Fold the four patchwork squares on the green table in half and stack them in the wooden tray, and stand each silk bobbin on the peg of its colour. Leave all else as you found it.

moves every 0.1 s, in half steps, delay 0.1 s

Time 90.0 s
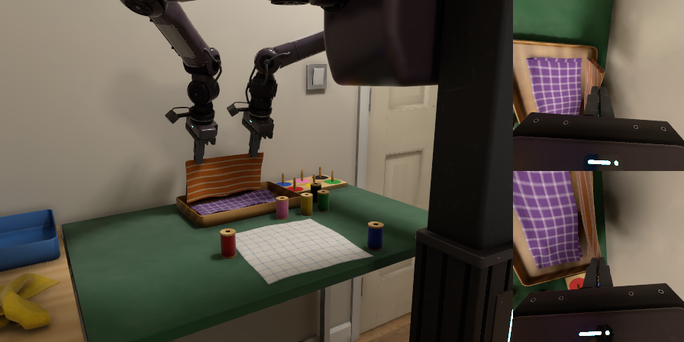C515 R495564551483594529454466582002e576471517 L456563528483594530453466581002e452460444

hold
L501500498
hold
hold
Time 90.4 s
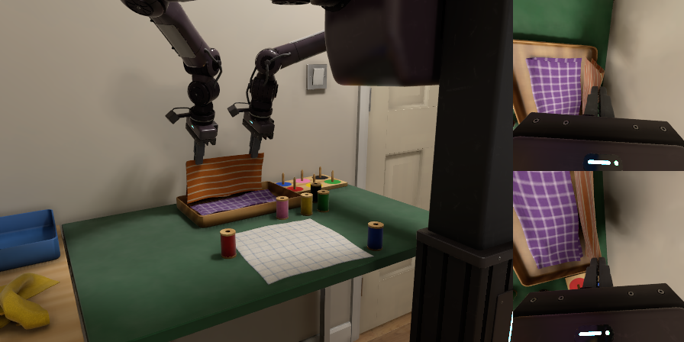C515 R495564551483594529453466582002e576471517 L456563528483594530453466581002e452460444

hold
hold
hold
hold
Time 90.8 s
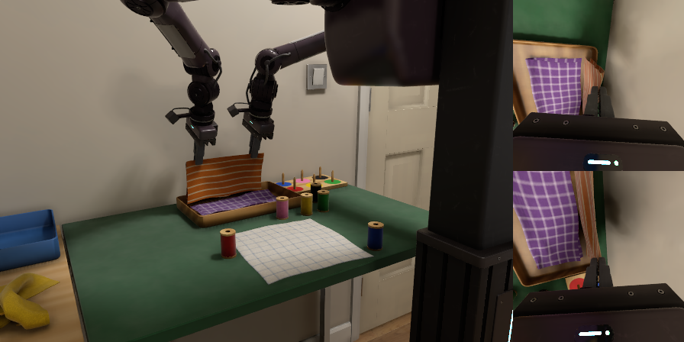C515 R495564551483594529453466582002e576471517 L456563528483594530453466581002e452460444

hold
hold
hold
hold
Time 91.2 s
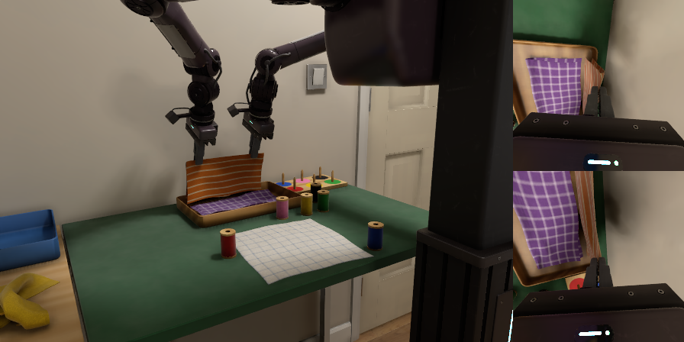C515 R495564551483594529453466582002e576471517 L456563528483594530453466581002e452460444

hold
R507504499 L504506497
R511512496 L507514495
R513518491502498501500 L512518490
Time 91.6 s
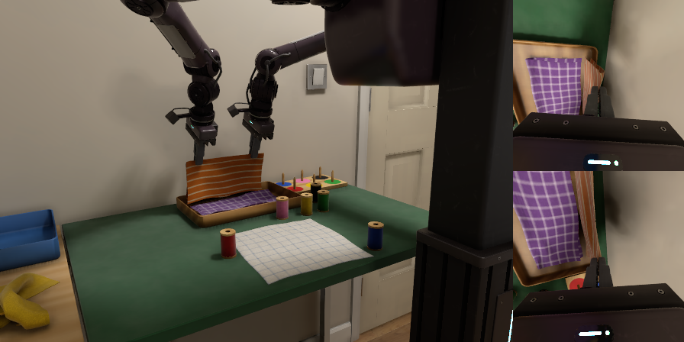C515 R496564551483594529453466582002e576472517 L456564528483594530453466581002e452461445

R515520487 L514520485
R516520481 L515518479
R518518478 L514518476
R516516477 L512518475
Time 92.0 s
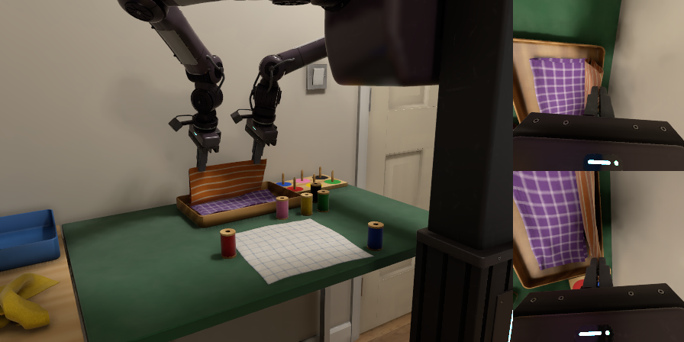C515 R498569548482594530453465581002e579474519 L459569525483594530453466581002e452463443

R516516477 L514518476
R517518479 L513518478
R517520479 L513518478
R515520479e501508498 L513518478
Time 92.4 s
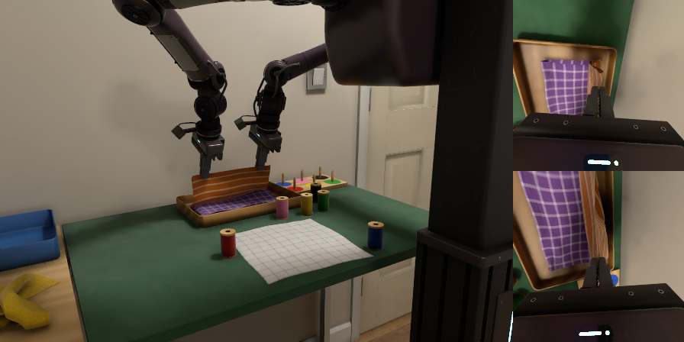C515 R501573543482594530453465581002e581476520 L462573520483594530453466581002e451465442

R515518479e495506497 L512518477
R515516479 L513518478
R515516479 L513518478e501504503
R517518479 L513518478
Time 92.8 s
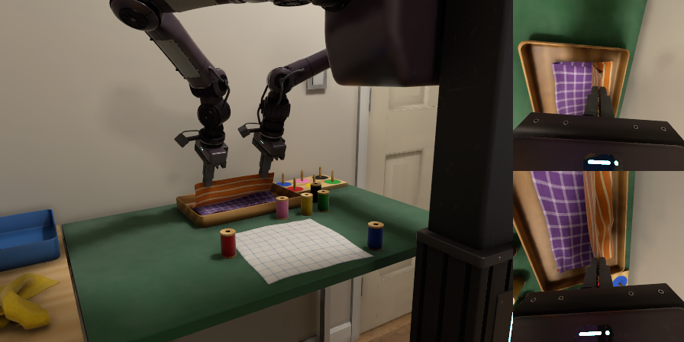C515 R503577538482594530453465581002e582477520 L464578515483594530453466581002e450466440

R517518479 L513518478
R517518479 L513518478
R515518479 L514518476e495520488
R515518479 L514518476e493526483
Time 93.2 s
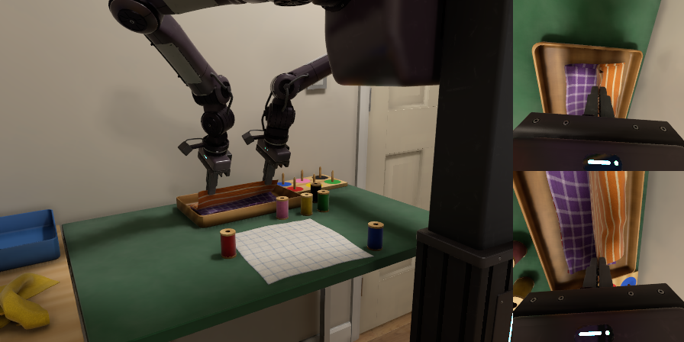C515 R506582534482594530453465581002e584480520 L467582511483594530453466581002e449469439

R516518477 L513516478e496524487
R518516478 L513516478e500516496
R517514479 L513516478e501512498
R513512482 L512512481e501510498
